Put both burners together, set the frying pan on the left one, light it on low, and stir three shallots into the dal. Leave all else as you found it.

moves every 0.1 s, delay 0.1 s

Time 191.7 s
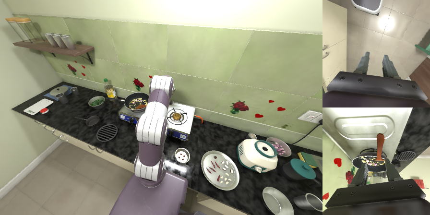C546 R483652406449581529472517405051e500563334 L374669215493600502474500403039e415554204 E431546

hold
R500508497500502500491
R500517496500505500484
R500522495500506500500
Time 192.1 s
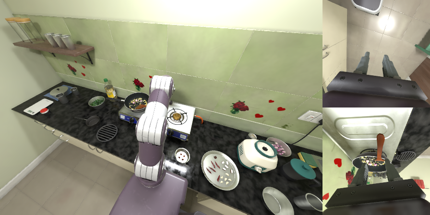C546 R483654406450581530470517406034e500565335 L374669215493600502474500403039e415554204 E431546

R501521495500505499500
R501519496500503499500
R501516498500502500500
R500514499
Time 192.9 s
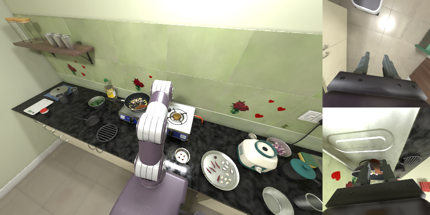C546 R483668404452581533464516408035e500570337 L374669215493600502474500404039e415554204 E431546

R501499499501500500466
hold
R500499499500500500500
hold
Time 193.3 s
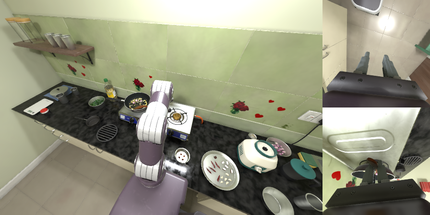C546 R483668404452581534464517408013e500571337 L374669215493600502474500403039e415554204 E431546

hold
hold
hold
hold
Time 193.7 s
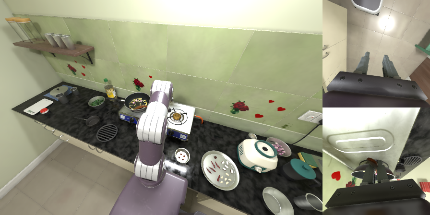C546 R483668404452581533464517408012e500571337 L374669215493600502474500403039e415554204 E431546

hold
hold
hold
hold
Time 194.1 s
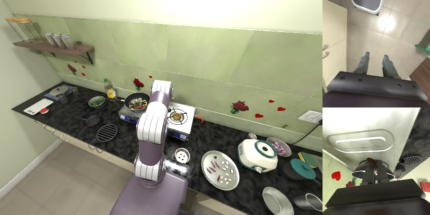C546 R483668404452581533464517408012e500571337 L374669215493600502474500404039e415554204 E431546

hold
hold
hold
hold
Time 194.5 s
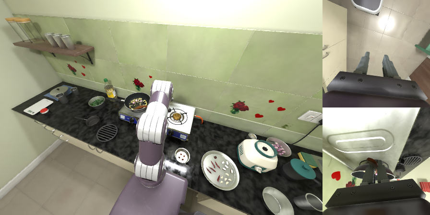C546 R483668404452581533464517408012e500571337 L374669215493600502474500403039e415554204 E431546

hold
hold
hold
hold
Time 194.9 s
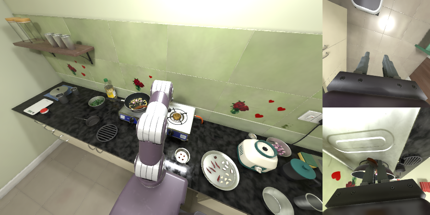C546 R483667404452581533464517408012e500571337 L374669215493600502474500403039e415554204 E431546

hold
hold
hold
hold
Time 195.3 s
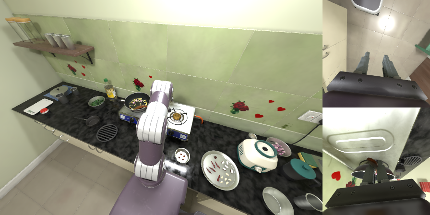C546 R483668404452581533464517408012e500571337 L374669215493600502474500403039e415554204 E431546

hold
hold
hold
hold
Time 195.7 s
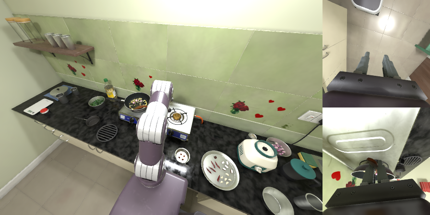C546 R483668404452581533464517408012e500571337 L374669215493600502474500403039e415554204 E431546

hold
hold
hold
hold
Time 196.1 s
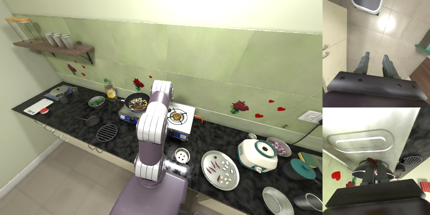C546 R483668404452581533464517408012e500571337 L374669215493600502474500403039e415554204 E431546

hold
hold
hold
hold
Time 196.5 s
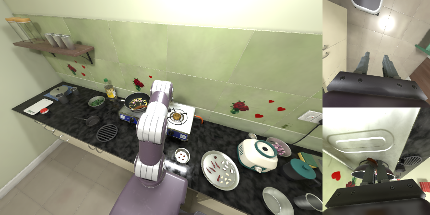C546 R483668404452581533464517408012e500571337 L374669215493600502474500403039e415554204 E431546

hold
hold
hold
hold
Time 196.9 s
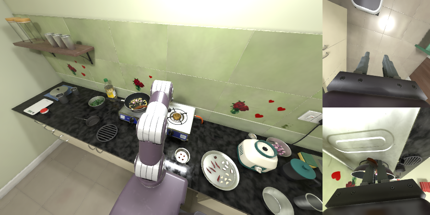C546 R483668404452581533464517408012e500571337 L374669215493600502474500403039e415554204 E431546

hold
hold
hold
hold
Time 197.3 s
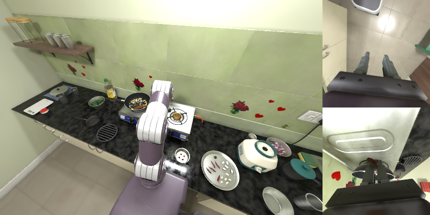C546 R483668404452581533464517408012e500571337 L374669215493600502474500403039e415554204 E431546

hold
hold
hold
hold
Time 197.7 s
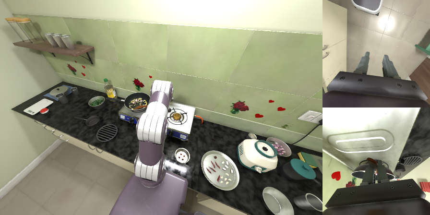C546 R483668404452581533464517408012e500571337 L374669215493600502474500403039e415554204 E431546

hold
hold
hold
hold
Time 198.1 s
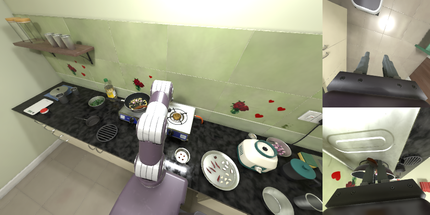C546 R483668404452581533464517408012e500571337 L374669215493600502474500403039e415554204 E431546

hold
hold
hold
hold
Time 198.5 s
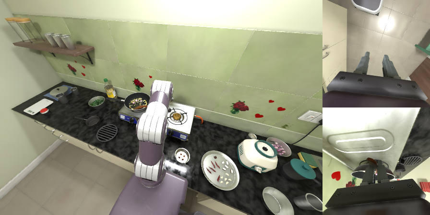C546 R483668404452581533464517408012e500571337 L374669215493600502474500403039e415554204 E431546

hold
hold
hold
hold
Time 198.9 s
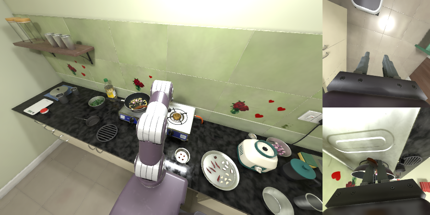C546 R483668404452581533464517408012e500571337 L374669215493600502474500403039e415554204 E431546

hold
hold
hold
hold
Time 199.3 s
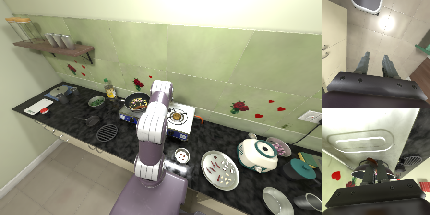C546 R483668404452581533464517408012e500571337 L374669215493600502474500403039e415554204 E431546

hold
hold
hold
hold
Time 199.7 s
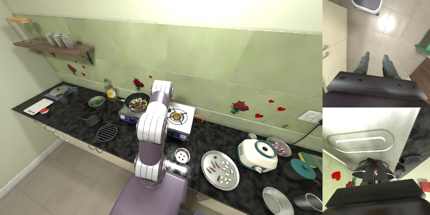C546 R483668404452581533464517408012e500571337 L374669215493600502474500403039e415554204 E431546

hold
hold
hold
R501488504502496496500
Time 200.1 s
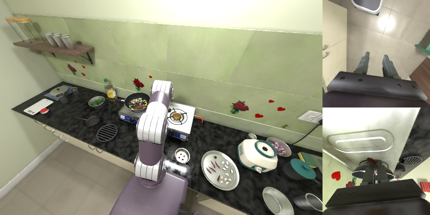C546 R483668404452581533464517408012e500571337 L374669215493600502474500403039e415554204 E431546

R502479510505492491500
R502475515506489488500
R500476517507487486500
R498476519507485484500
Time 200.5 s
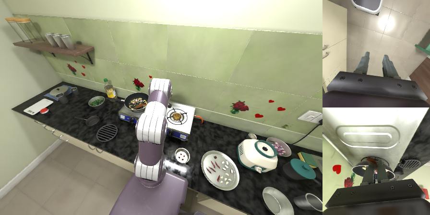C546 R484660409459585533479526406012e497566337 L374669215493600502474500403039e415554204 E431546

R495476521508483483500
R492475521509482482500
R489474521509481481500
R486474520510480480500
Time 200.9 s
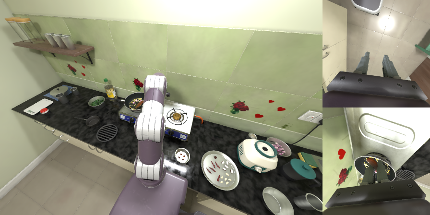C546 R481650418473590534511538408012e491564338 L374669215493600502474500404039e415554204 E431546

R482474519511479480500
R478474515511478480500
R476475511512478479500
R474477507513479478500
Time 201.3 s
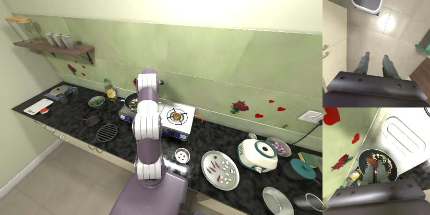C546 R473640426488590541550541424012e483562337 L374669215493600502474500403039e415554204 E431546

R472479502513479479500
R471481498514480479500
R471485494514482479500
R471489491514483479500
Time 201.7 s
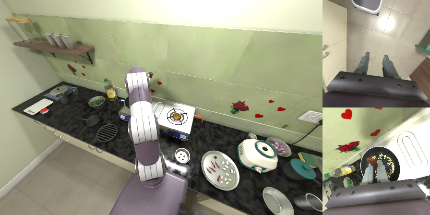C546 R461632428501582557581532451012e475559331 L374669215493600502474500403039e415554204 E431546

R472492488513484480500
R474498487512486481500
R476502487511488482500
R479506488509491484500
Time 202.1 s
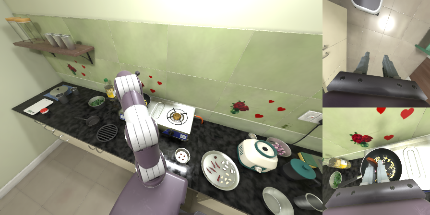C546 R449631423509569571596513475012e468560324 L374669215493600502474500403039e415554205 E431546

R483507490508493487500
R491508494505495492500
R497507497
R501507499
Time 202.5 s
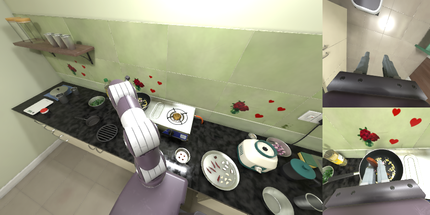C546 R443634420513561578599499485012e465564322 L374669215493600502474500403039e415554204 E431546

R501506499
R501503499
hold
hold
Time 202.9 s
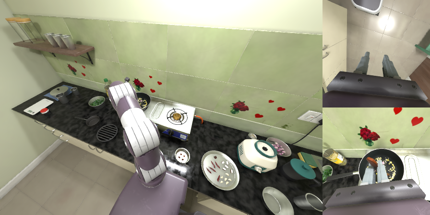C546 R443636421512560579599499485012e465565323 L374669215493600502474500403039e415554205 E431546

R502503500
hold
hold
hold
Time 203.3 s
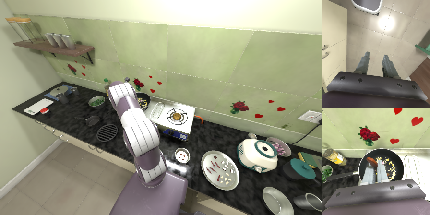C546 R443636421513560579599499485012e465565323 L374669215493600502474500403039e415554205 E431546

hold
hold
hold
hold
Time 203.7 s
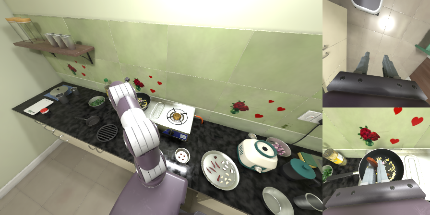C546 R443636421513560579599499485012e465565323 L374669215493600502474500403039e415554205 E431546

hold
hold
hold
hold
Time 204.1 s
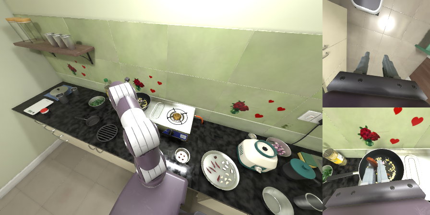C546 R443636421513560579599499485012e465565323 L374669215493600502474500403039e415554205 E431546

hold
hold
hold
hold
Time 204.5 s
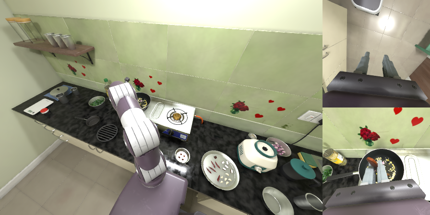C546 R443635421513560579599499485012e465565323 L374669215493600502474500403039e415554205 E431546

hold
hold
hold
hold
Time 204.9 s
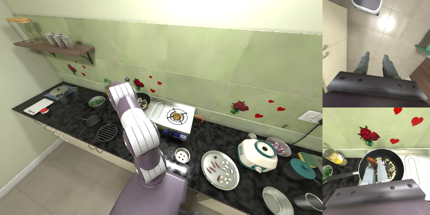C546 R443635421513560579599499485012e465565323 L374669215493600502474500403039e415554205 E431546

hold
hold
hold
hold
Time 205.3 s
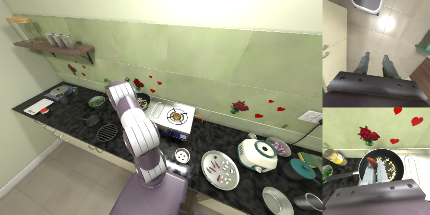C546 R443636421513560579599499485012e465565323 L374669215493600502474500403039e415554205 E431546

hold
hold
hold
hold
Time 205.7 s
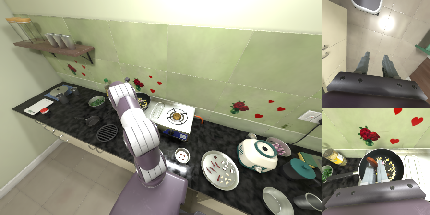C546 R443636421513560579599499485012e465565323 L374669215493600502474500403039e415554205 E431546

R502503499
hold
hold
hold
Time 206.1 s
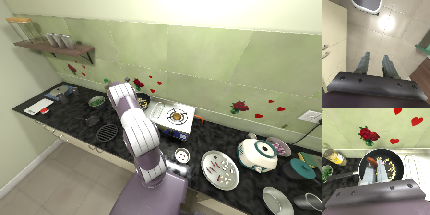C546 R443636421513560579599499485012e465565323 L374669215493600502474500403039e415554205 E431546

hold
hold
hold
hold
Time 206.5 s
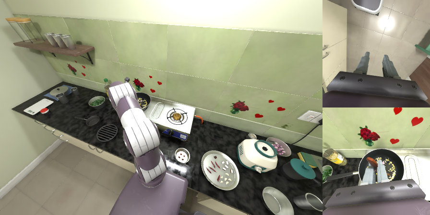C546 R443636421513560579599499485012e465565323 L374669215493600502474500403039e415554205 E431546

hold
hold
hold
hold
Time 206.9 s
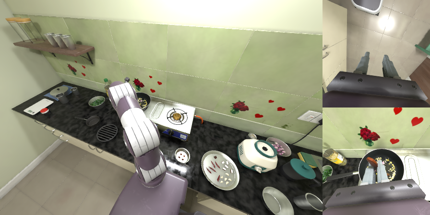C546 R443636421513560579599499485012e465565323 L374669215493600502474500403039e415554205 E431546

hold
hold
hold
hold
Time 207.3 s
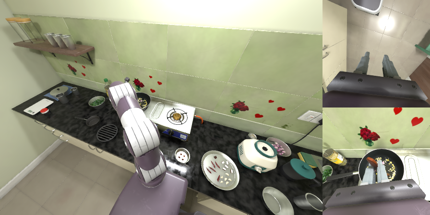C546 R443636421513560579599499485012e465565323 L374669215493600502474500403039e415554205 E431546

hold
hold
hold
hold
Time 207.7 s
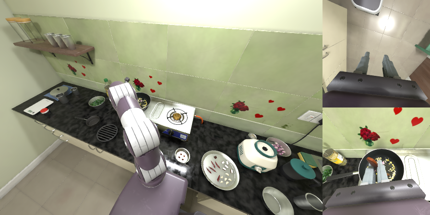C546 R443636421513560579599499485012e465565323 L374669215493600502474500403039e415554205 E431546

hold
hold
hold
hold
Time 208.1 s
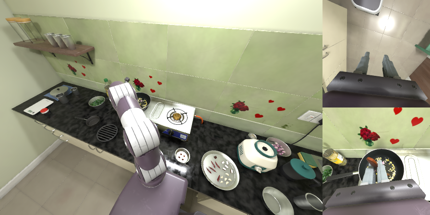C546 R443636421513560579599499485012e465565323 L374669215493600502474500403039e415554205 E431546

hold
hold
hold
hold
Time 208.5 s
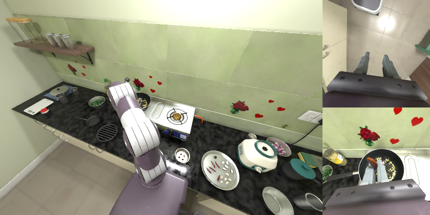C546 R443636421513560579599499485012e465565323 L374669215493600502474500403039e415554205 E431546

hold
hold
hold
hold
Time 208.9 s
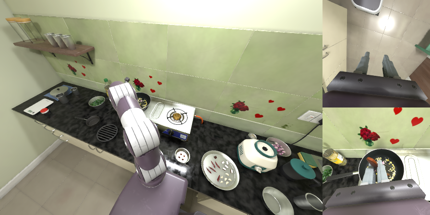C546 R443636421513560579599499485012e465565323 L374669215493600502474500403039e415554205 E431546

hold
hold
hold
hold
